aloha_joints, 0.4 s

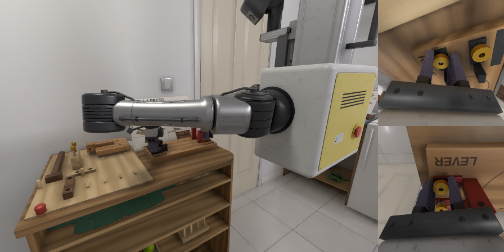R joints 90 12 -98 95 -90 83 74, 480 37 62, 0 0 -100, -16 99 0, 27. L joints 96 64 -105 109 89 -80 -74, 484 353 61, 0 0 -100, 87 -49 0, 27. Torso joints 271. Base. Camera -252 589 367, 83 -49 -26, -51 -86 -2
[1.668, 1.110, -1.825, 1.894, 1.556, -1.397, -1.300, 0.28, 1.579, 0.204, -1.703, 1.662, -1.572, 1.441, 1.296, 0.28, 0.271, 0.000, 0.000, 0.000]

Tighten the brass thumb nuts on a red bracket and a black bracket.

[1.680, 1.109, -1.842, 1.893, 1.562, -1.388, -2.211, 0.00, 1.581, 0.202, -1.711, 1.659, -1.570, 1.430, 2.204, 0.00, 0.272, 0.000, 0.000, 0.000]
